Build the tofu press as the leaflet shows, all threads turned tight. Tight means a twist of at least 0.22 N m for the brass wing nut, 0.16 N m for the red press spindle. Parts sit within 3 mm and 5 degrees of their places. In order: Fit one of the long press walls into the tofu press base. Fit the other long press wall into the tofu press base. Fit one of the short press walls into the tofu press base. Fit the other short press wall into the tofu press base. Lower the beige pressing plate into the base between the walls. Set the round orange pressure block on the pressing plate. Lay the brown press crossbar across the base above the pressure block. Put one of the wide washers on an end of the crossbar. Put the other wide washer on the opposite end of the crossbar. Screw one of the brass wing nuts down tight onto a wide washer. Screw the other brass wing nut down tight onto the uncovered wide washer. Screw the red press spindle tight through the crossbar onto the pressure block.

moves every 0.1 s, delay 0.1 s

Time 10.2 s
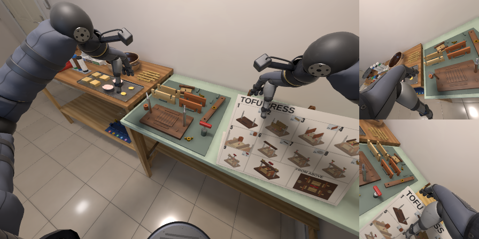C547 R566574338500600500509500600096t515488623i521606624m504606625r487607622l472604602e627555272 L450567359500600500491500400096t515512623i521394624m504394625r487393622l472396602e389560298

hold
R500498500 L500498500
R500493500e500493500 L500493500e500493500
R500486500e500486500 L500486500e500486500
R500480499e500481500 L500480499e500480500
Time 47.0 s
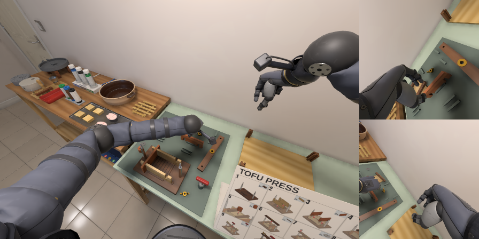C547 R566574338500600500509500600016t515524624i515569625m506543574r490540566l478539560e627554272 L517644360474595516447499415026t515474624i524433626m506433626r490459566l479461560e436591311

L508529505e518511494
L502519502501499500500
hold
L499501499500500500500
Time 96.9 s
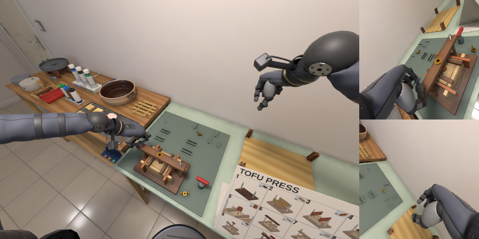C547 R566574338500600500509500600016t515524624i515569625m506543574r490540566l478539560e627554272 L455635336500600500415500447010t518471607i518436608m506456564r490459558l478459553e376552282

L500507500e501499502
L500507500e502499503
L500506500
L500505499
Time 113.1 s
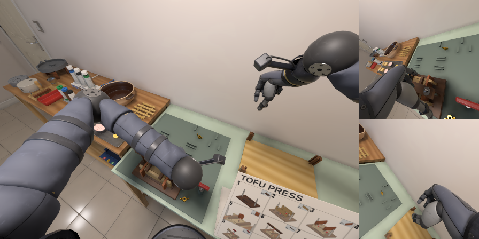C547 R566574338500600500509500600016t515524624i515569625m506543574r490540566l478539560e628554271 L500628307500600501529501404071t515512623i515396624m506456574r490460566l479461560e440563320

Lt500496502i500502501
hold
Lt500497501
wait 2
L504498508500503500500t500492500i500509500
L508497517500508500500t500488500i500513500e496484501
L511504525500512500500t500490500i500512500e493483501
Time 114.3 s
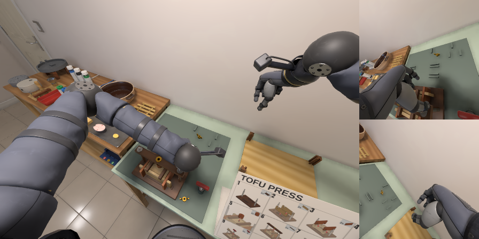C547 R566574338500600500509500600016t515524624i515569625m506543574r490540566l478539560e628554271 L506632320499600500509500400041t515493624i515417625m506456574r490460566l479461560e437558320

L514517532500517499500t500490500i500505500e495502499
L515517532500516499500t500491500i500505500e499501500
L515517533500516499500t500500499i500504500
L515516533500516499500t501492498i502514497m500500498r500499498l500499498
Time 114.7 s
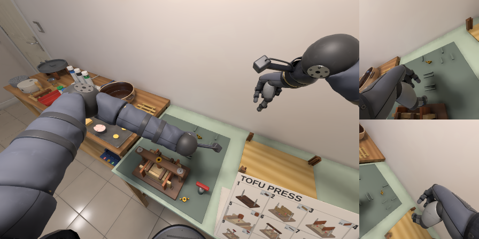C547 R566574338500600500509500600016t515524624i515569625m506543574r490540566l478539560e628554271 L513640334499600500484500401023t515479624i515427625m506456574r490460566l479461560e436558320

L514516533500516500500t500499500i500502500m500500501r499500500l501500500
L514517532500516500500t501488499i501509498m500500499r500500499l500500499
L515516531500516499500t500501501i499495501m500500501r500500501l500500501
L516517531500516499500t500501501i499496501e510514499
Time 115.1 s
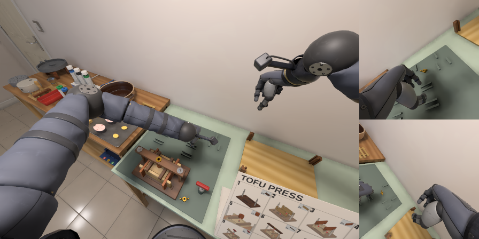C547 R566574338500600500509500600016t515524624i515569625m506543574r490540566l478539560e628554271 L519646348499600500461499408014t515475624i516434625m506456574r490460565l479461559e438560320

L515517532500516500500e511519498
L515517532500516500500
L514517531500515499500e522517498
L514515528500514499500e522520496
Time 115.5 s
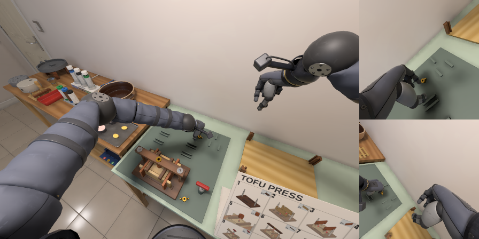C547 R566574338500600500509500600016t515524624i515569625m506543574r490540566l478539560e628554271 L525653362499600499440499420017t515476625i515431626m506456574r490460566l478461560e444566319

L512514524501513499500
L508515516501508499500
L503515508
L501510502500501500500
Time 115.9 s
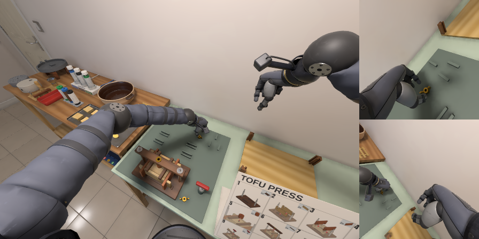C547 R566574338500600500509500600016t515524624i515569625m506543574r490540566l478539560e627554271 L530659373500600500427500431017t515476625i515431626m506456574r490460566l478461560e452575317

L500504501
hold
hold
hold
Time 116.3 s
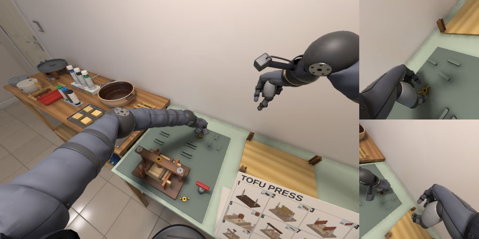C547 R566574338500600500509500600016t515524624i515569625m506543574r490540566l478539560e628554271 L530662373500600500427500432017t515476625i515431626m506456574r490460566l478461560e454577317

hold
hold
L499506499
L498513499t500494500i500505500
L499515499t500493500i500506500
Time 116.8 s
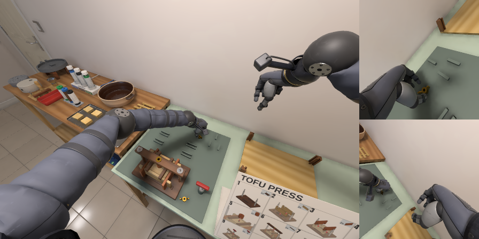C547 R566574338500600500509500600016t515524624i515569625m506543574r490540566l478539560e628554271 L530664373500600500427500432017t515476625i515431626m506456574r490460566l478461560e454578316

L499512500i500506500
L500507500t500495500i501506500
Lt500495500i501506500
L500500500t500497500i501507500
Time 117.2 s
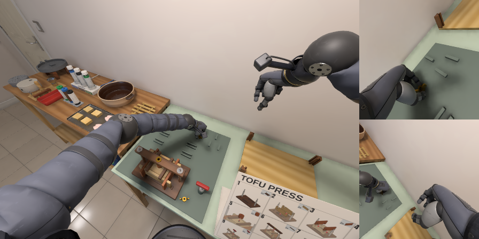C547 R566574338500600500509500600016t515524624i515569625m506543574r490540566l478539560e627554271 L530668373500600500427500432007t515469625i516438626m506456574r490460566l478461560e456582315

Lt500496498i500505498
Lt501491497i501508497m500500498r500500498l501500498
Lt501486495i502511495m500500497r500500497
Lt501487496l501500497
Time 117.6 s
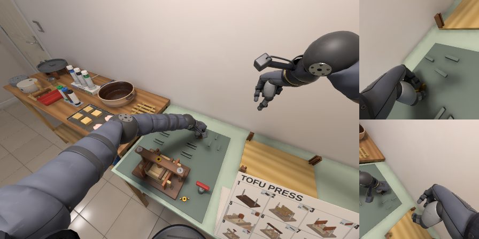C547 R566574338500600500509500600016t515524624i515569625m506543574r490540566l478539560e628554271 L530668373500600500427500432005t515468624i516440625m506456572r490460564l479461558e456582315

Li502511496m500500497r500500497
L500498500t501492498i501508498m500500497r500500497l501500497
L500489500t500495499i500505499m500500497
L500481500m500500497r500500497l500500498
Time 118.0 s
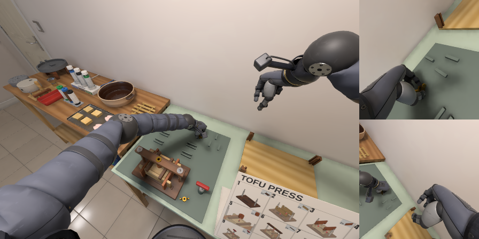C547 R566574338500600500509500600016t515524624i515569625m506543574r490540566l478539560e628554271 L530668373500600500427500432005t515467624i516439626m507456569r490460561l479461556e456582315

L499485500m500500497r500499498l500499499
L500494499m500500498
hold
hold
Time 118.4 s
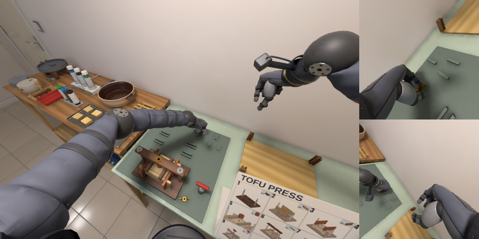C547 R566574338500600500509500600016t515524624i515569625m506543574r490540566l478539560e628554271 L530663373500600500427500432005t515468624i515439626m507456566r491459559l479460554e454578316

B499500500
B491500500
B477500500
B462500500
B451500500
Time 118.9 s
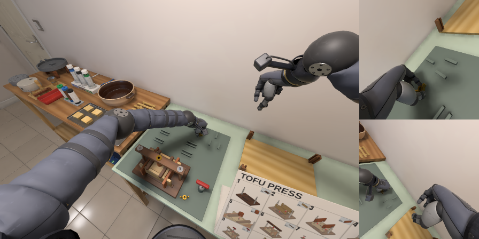C547 R566574338500600499509501600016t515524624i515569625m506543574r490540566l478539560e627554269 L529664372500600499427499432005t515468624i515439626m507456566r491459559l479460554e453578314

B446500500
B446500501
B452500501
L500503505500499500500 B464500500
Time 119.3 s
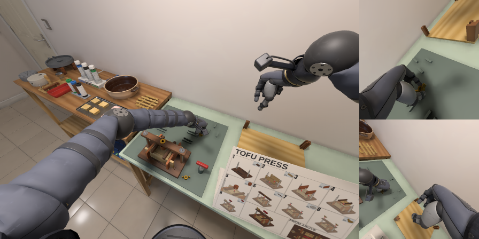C547 R566573338500600500509500600016t515524624i515569625m506543574r490540566l478539560e628554273 L530662374500600500427500432005t515468624i515439626m507456566r491459559l479460554e454578318

B481500500
hold
hold
L500502501
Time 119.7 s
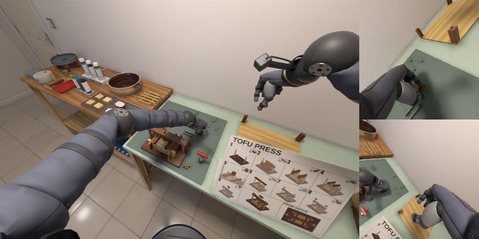C547 R566574338500600500509500600016t515524624i515569625m506543574r490540566l478539560e628554272 L530662374500600501427500431005t515468624i515439626m507456566r491459559l479460554e454578317

hold
hold
hold
hold
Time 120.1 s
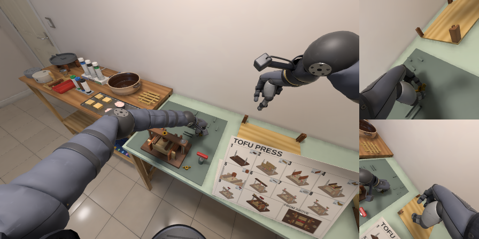C547 R566574338500600500509500600016t515524624i515569625m506543574r490540566l478539560e628554272 L530663373500600500427500431005t515468624i515439626m507456566r491459559l479460554e454578317

hold
hold
hold
L494487499
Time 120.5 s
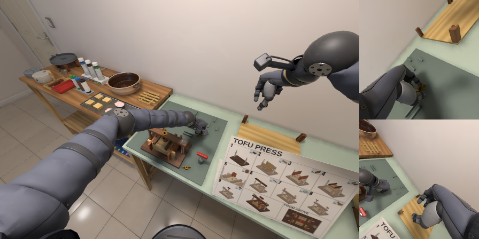C547 R566574338500600500509500600016t515524624i515569625m506543574r490540566l478539560e627554271 L530663373500600500427500431005t515468624i515439626m507456566r491459559l479460554e454578316

L487476498500498500500
L476473499500489500500t501493498i501506498m500500501r499499500e468481506
R496501500500500501500 L467477497499479500500e463487503
R484508502501501505500 L460477497500474500500t501492498i501508498m500500499r499499499l500500499
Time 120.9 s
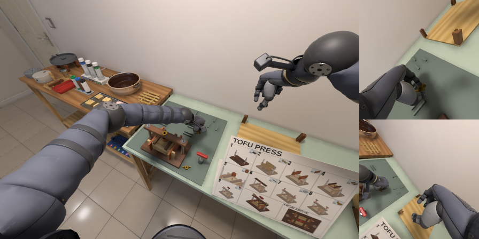C547 R566574338500600500509500600016t515524624i515569625m506543574r490540566l478539560e627554271 L524656373500600500432500427005t515468624i515439626m507456566r490459559l479460554e445572318

R471516504502502509500 L456477497500473500500t501491498i501509498l500499498
R461522506503503512500 L454478497500473500500i502510497m500500497r500499498
R456525507504503514500 L454479497499474500500t501489497i502511496m500499498r500499498l500499498e466487495
R454526508504503515500 L454480497499474500500t501488496i502512496m500499498r500499498e469487494
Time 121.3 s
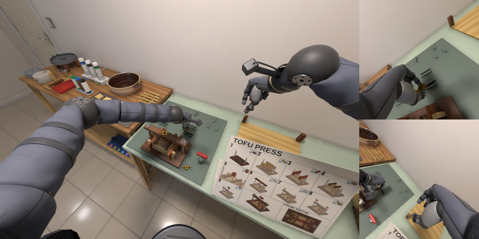C547 R555580340488599503512499599016t515524624i515569625m506543574r490540566l478539560e625558275 L506646371500600501465501406005t516467625i515439626m507456565r490458558l478459553e428568317

R455526507504504515500 L453480497499474500500e471487493
R455526506503504515500 L453479497499474501500m500500499
R454526506503503515500 L454479496499474501500
R454527507504503515500 L454480496499474500500
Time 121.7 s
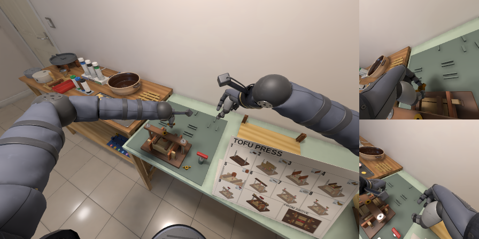C547 R535591343467594509518497598016t515524624i515569625m506543574r490540566l478539560e618568282 L486637370500600501503501400005t516467624i516440626m507455563r490457556l478458551e416563314

R454527507504504515500e478530511 L454480496499474500500e479489491
R454527507504504515500e476531509 L456482496499474501500e483488492
R455526507504503515500e473534506 L460486497499476501500e487492493
R455527507504503515500e470537503 L471498497499483500500e490499495
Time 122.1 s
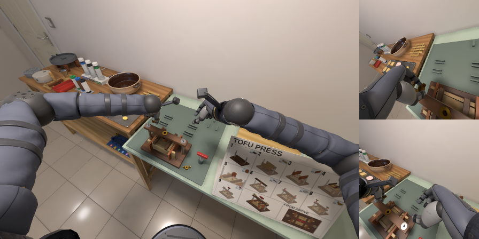C547 R514602346448584515523497597016t515524624i515569625m506543574r490540566l478539560e608581287 L467628368501600501540501408005t516467624i516440626m507455563r490457556l478458551e406558310

R454527507504504515500e468537501 L482508498499491500500t500491498i501510497
R454528507504504515500e465538498 L491508499499496501500t500492498i501509497
R454527507504504515500e464538494 L497503500t500495499i501506499
R456527507504503514500e463536492 Lm500501502r500500501l500501501
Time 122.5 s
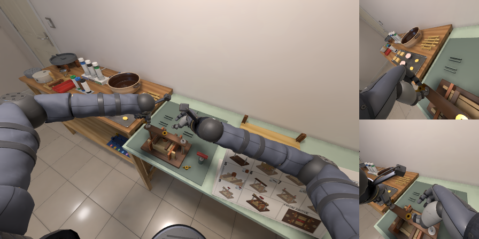C547 R493613349431569522529498596016t515525624i515569625m506543574r490540566l478539560e594597288 L458629367500600500555500417005t516467624i515440626m507455563r490457556l478458551e403559308

R459525506504503514500e463532489 Lm500501503r500501502l501501502
R466523505503503511500 Li501506498
R475521504502502508500 L500500500
R487518503501502504500
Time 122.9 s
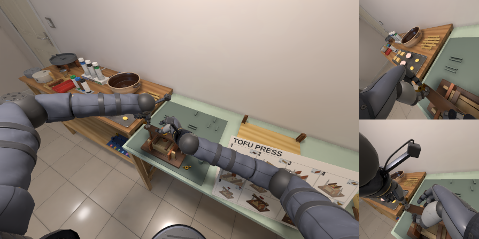C547 R475623352420553528533499594016t515525624i515569625m506543574r490540566l478539560e579611284 L458629367500600500555500417005t515468625i516439626m507456566r490458558l479459553e403559308

R497516501
R501513500
R502512500500500500500
R500510500
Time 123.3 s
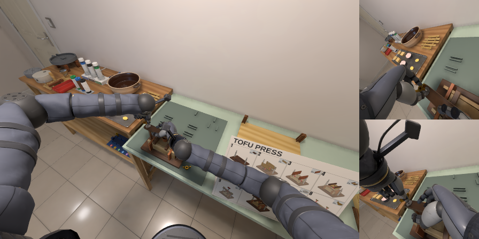C547 R472630353419550530534500594016t515524624i515569625m506543574r490540566l478539560e574615280 L458629367500600500555500417005t515468625i516439626m507456566r490458559l479459553e403559308

R500510500e501502499
R500509500e501501499
R501511500
R500513500
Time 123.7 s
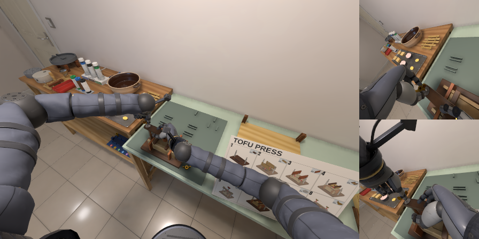C547 R472633353419550530534499594016t515524624i515569625m506543574r490540566l479539560e574616280 L458629367500600500555500417005t515468625i516439626m507456566r490458559l479459553e403559309

R500514500
Rl499500500
R500513501
hold
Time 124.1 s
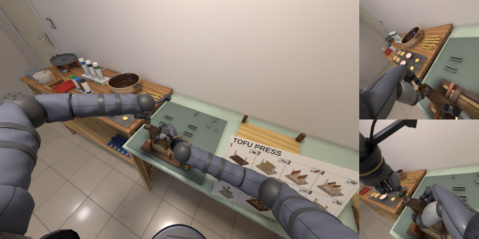C547 R472634353420552530534498594016t515524624i515569625m506543574r490540566l480539559e574616280 L457629367500600500555500417005t515468625i516439626m507456566r490458559l479459553e403559309

Rl499500501
hold
Rr500501501l498500502
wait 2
Rl497501501
hold
L499502504
Rr500500501
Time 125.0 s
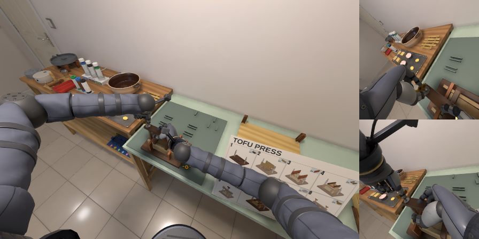C547 R472634353420552530534497594017t515524624i515569625m506543574r490540566l479539559e573616280 L458629367500600500555500417005t515468625i516439626m507456566r490458559l479459553e403559309

hold
hold
Rr499501500l499500501 L500502503499501500500
L500503504498503499500
L499504504498504499500
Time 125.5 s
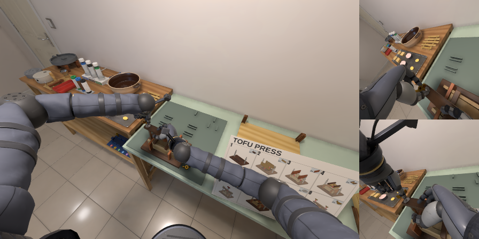C547 R472634353420552530534498594017t515524624i515569625m506543574r490540567l478539560e573616280 L457629368500600500555500416005t515468625i516439626m507456566r490458559l479459553e403559310

L499504503499503500500
Rr501500500l499500502 L500505502
L500506502
L499506502
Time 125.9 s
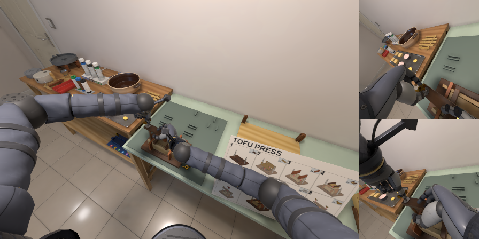C547 R472634353420552530534498594017t515524624i515569625m506543574r489540566l479539560e573616280 L457630368500600498551498414005t515468625i516439626m507456566r490458559l479459553e403559309

Rr501500500 L499507502t501494498m500500501r500500501l500500501
L500507502
Rl498500501 L500507502
L500506503
